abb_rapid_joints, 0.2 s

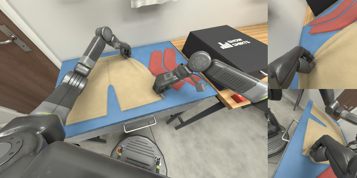R joints 84 36 -76 104 104 -69 -43, 423 -39 178, 0 0 -100, -26 96 0, 0, tips 14 46 122, 16 59 126, 3 55 125, -13 51 122, -27 52 109. L joints 69 29 -33 65 64 -77 -27, 670 234 178, 2 -2 -100, -74 67 -3, 0, tips 16 -45 121, 20 -60 125, 4 -58 124, -12 -55 122, -27 -56 109. Torso joints 191. Base. Head 15 48. Camera 142 21 604, 53 17 -83, 26 -97 -4
T_ROB_R: MoveAbsJ [83.5,36.4,-76.0,104.0,103.6,-69.1,-42.9], vmax, fine, tool0;
T_ROB_R: g_MoveTo 0.0;
T_ROB_R: Set_thumb [14.3,45.6,121.7];
T_ROB_R: Set_index [16.5,59.0,125.9];
T_ROB_R: Set_middle [3.2,55.4,125.0];
T_ROB_R: Set_ring [-13.0,51.1,122.4];
T_ROB_R: Set_little [-27.4,52.3,109.1];
T_ROB_L: MoveAbsJ [68.9,29.0,-32.7,64.8,63.7,-76.5,-27.1], vmax, fine, tool0;
T_ROB_L: g_MoveTo 0.0;
T_ROB_L: Set_thumb [15.9,-44.8,121.1];
T_ROB_L: Set_index [20.0,-60.1,125.5];
T_ROB_L: Set_middle [4.1,-57.9,124.4];
T_ROB_L: Set_ring [-12.3,-55.1,121.8];
T_ROB_L: Set_little [-27.4,-56.3,109.4];
Set_torso [191.3];
Set_base [0.0,0.0,0.0];
Set_head [15.0,48.0];

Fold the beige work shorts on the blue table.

T_ROB_R: MoveAbsJ [83.6,36.3,-76.1,103.9,103.6,-69.2,-42.6], vmax, fine, tool0;
T_ROB_R: Set_thumb [18.8,70.3,108.6];
T_ROB_R: Set_index [19.7,38.2,117.6];
T_ROB_R: Set_middle [4.2,47.3,121.0];
T_ROB_R: Set_ring [-12.6,50.7,121.4];
T_ROB_R: Set_little [-27.3,52.3,109.1];
T_ROB_L: MoveAbsJ [69.0,29.0,-32.7,64.8,63.7,-76.6,-27.1], vmax, fine, tool0;
T_ROB_L: Set_thumb [18.8,-67.9,109.0];
T_ROB_L: Set_index [19.5,-42.2,118.1];
T_ROB_L: Set_middle [4.5,-50.7,121.3];
T_ROB_L: Set_ring [-12.3,-53.1,121.8];
T_ROB_L: Set_little [-27.4,-55.3,109.4];
Set_base [-0.2,-0.2,0.0];
